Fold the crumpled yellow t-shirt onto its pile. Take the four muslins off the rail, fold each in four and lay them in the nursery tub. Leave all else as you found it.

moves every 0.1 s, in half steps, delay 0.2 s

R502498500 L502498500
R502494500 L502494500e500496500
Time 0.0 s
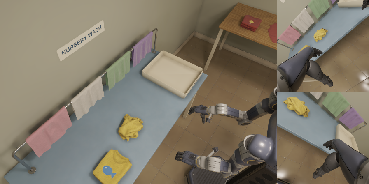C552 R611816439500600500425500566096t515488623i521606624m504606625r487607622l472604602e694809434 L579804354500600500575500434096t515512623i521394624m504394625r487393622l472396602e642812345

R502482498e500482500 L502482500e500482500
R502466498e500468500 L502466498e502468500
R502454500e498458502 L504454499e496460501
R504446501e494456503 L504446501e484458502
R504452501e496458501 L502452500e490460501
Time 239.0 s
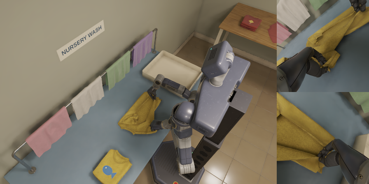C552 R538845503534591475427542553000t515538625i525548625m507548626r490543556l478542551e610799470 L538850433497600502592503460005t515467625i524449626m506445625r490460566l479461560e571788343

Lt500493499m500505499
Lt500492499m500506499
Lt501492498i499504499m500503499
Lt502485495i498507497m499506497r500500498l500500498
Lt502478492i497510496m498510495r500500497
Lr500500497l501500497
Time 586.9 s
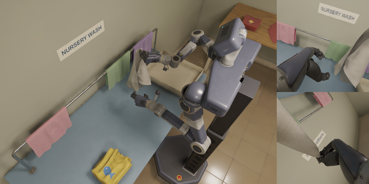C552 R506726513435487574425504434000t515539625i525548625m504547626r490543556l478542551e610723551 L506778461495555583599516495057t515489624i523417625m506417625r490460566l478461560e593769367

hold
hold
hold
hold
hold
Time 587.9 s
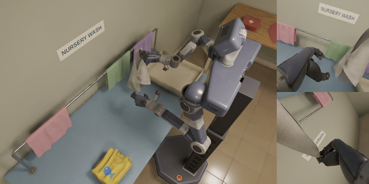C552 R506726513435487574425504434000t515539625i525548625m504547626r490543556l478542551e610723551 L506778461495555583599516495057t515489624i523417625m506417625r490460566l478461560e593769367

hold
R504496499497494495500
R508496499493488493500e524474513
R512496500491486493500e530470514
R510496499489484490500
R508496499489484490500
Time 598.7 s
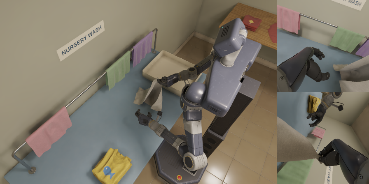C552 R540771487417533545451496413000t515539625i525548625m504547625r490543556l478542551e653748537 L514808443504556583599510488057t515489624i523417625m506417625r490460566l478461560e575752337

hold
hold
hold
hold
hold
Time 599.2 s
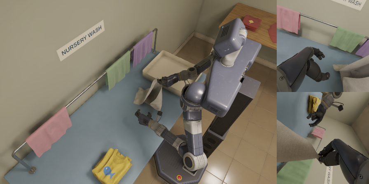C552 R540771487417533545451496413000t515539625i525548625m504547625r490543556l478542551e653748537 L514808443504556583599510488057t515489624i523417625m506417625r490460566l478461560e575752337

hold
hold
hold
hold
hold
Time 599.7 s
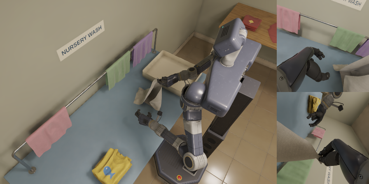C552 R540771487417533545451496413000t515539625i525548625m504547625r490543556l478542551e653748537 L514808443504556583599510488057t515489624i523417625m506417625r490460566l478461560e575752337

hold
hold
hold
hold
hold
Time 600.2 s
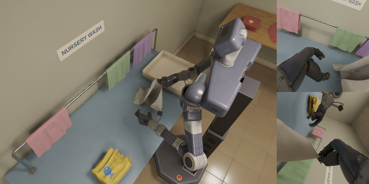C552 R540771487417533545451496413000t515539625i525548625m504547625r490543556l478542551e653748537 L514808443504556583599510488057t515489624i523417625m506417625r490460566l478461560e575752337

hold
hold
hold
hold
hold
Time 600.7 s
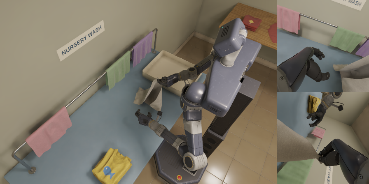C552 R540771487417533545451496413000t515539625i525548625m504547625r490543556l478542551e653748537 L514808443504556583599510488057t515489624i523417625m506417625r490460566l478461560e575752337

hold
hold
hold
hold
hold
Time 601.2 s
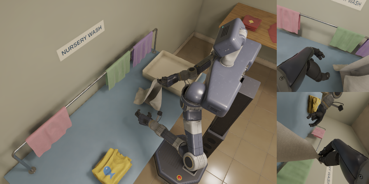C552 R540771487417533545451496413000t515539625i525548625m504547625r490543556l478542551e653748537 L514808443504556583599510488057t515489624i523417625m506417625r490460566l478461560e575752337

hold
hold
hold
hold
hold
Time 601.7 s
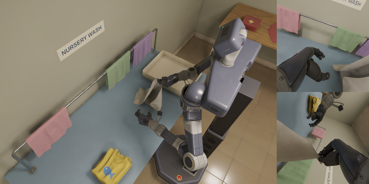C552 R540771487417533545451496413000t515539625i525548625m504547625r490543556l478542551e653748537 L514808443504556583599510488057t515489624i523417625m506417625r490460566l478461560e575752337

hold
hold
hold
hold
hold
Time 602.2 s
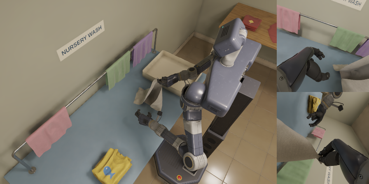C552 R540771487417533545451496413000t515539625i525548625m504547625r490543556l478542551e653748537 L514808443504556583599510488057t515489624i523417625m506417625r490460566l478461560e575752337

hold
hold
hold
hold
hold
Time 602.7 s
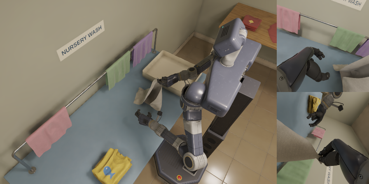C552 R540771487417533545451496413000t515539625i525548625m504547625r490543556l478542551e653748537 L514808443504556583599510488057t515489624i523417625m506417625r490460566l478461560e575752337

hold
hold
hold
hold
hold
hold
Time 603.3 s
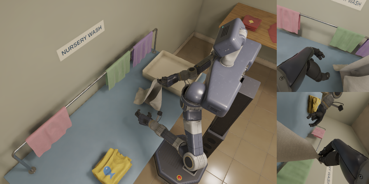C552 R540771487417533545451496413000t515539625i525548625m504547625r490543556l478542551e653748537 L514808443504556583599510488057t515489624i523417625m506417625r490460566l478461560e575752337

Le483494494
Le471490490
L502500500500502500500e469490490
Le467488491
L495500507494504501500t500495500i500505500m500505500e486502502
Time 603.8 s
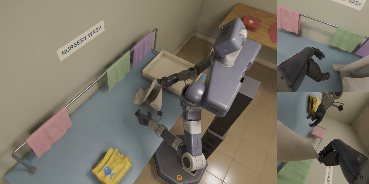C552 R540771487417533545451496413000t515539625i525548625m504547625r490543556l478542551e653748537 L514808443504556583599510488057t515489624i523417625m506417625r490460566l478461560e570750336

L482498526485512504500
L472494539481522505500t500495500i500505500m500505500e586580581
L470492538477524507500t500500501i500501500m500501500e563580596
L471496534475522507500t500496500i500502500m500502500r500500499l501500499e520566588
L473498533475522507500t500498500i500502500m500502500r500501500l501500500
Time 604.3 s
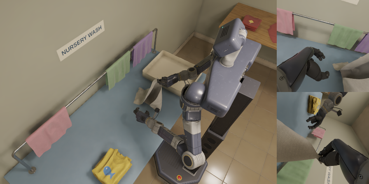C552 R540771487417533545451496413000t515539625i525548625m504547625r490543556l478542551e653747537 L509808449512565575596511475047t515484624i523422625m506422625r490460566l478461560e579763350

L479498531475524505500t500496500i500503500m500503500r500501500
L486498528475522505500t501490498i500506499m500506498r500500498l500499498
L492496525477522505500t500499500i500501500m500501500r500499500l500499500
L501496522479524505500t500502500i500499500
L507500519486526502500m500497501r500500501l500500501
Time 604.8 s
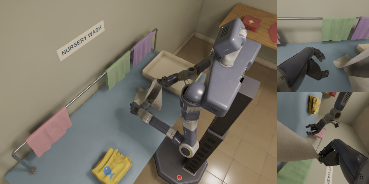C552 R540771487417534545451496413000t515539625i525548625m504547625r490543556l478542551e653748538 L504808457522582554588507452034t516477624i523427625m506427624r490460565l479461559e574774368

L508502515495528495500
L506504515501532492500t500501500
L510510516503532490500
L516512516503532490500
L516512516503534490500
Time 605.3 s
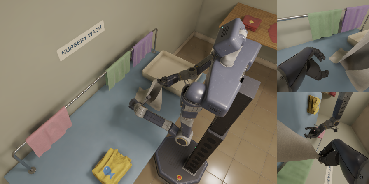C552 R540771487417533545451496413000t515539625i525548625m504547625r490543556l478542551e653748537 L505809462537584539571502430041t515481624i523425625m506425625r490460566l479461559e574779396

L514512516503534492500
L514514514503532492500
L516518512503532492500
L516518512503532490500
L518520513503532490500
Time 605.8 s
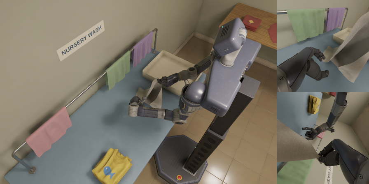C552 R540771487417533545451496413000t515539625i525548625m504547625r490543556l478542551e653748537 L510813467555579528546499411041t515481624i523425625m506425625r490460566l479461559e566775419

L522522515503532492500
L526524514503532492500
L529524512503532492500
L523518507503526492500
L512508502
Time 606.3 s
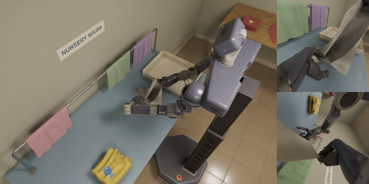C552 R540771487417533545451496413000t515539625i525548625m504547625r490543556l478542551e653748537 L516819470568573511517500401041t515481624i523425625m506425625r490460566l479461559e556772426

L504502499500502500500
hold
hold
hold
hold
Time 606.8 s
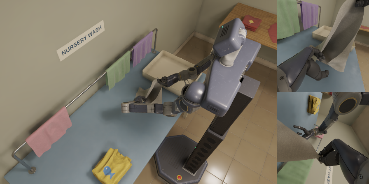C552 R540771487417533545451496413000t515539625i525548625m504547625r490543556l478542551e653748537 L519821471570571506508500400041t515481624i523425625m506425625r490460566l479461559e555771426

hold
L500498498
hold
L508504503
L517512510
L520516513
L523516511
L523514507500502500500
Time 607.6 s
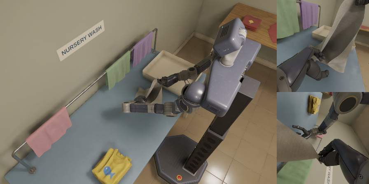C552 R540771487417533545451496413000t515539625i525548625m504547625r490543556l478542551e653748537 L521823472570571506508500400041t515481624i523425625m506425625r490460566l479461559e556772426

L522512505500504502500
L524510501499506504500
L527510498501508506500
L529510494501510506500
L529508492499512504500
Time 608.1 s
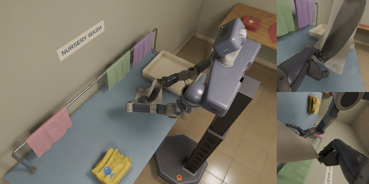C552 R540771487417533545451496413000t515539625i525548625m504547625r490543556l478542551e653748537 L527827474569572503504500400041t515481624i523425625m506425625r490460566l479461559e561773424

L521504493499508504500
hold
hold
hold
L502500498
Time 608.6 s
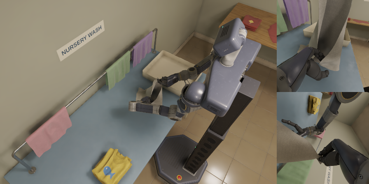C552 R540771487417533545451496413000t515539625i525548625m504547625r490543556l478542551e653748537 L532829473566575498498500400041t515481624i523425625m506425625r490460566l479461559e563774421

hold
hold
hold
hold
hold
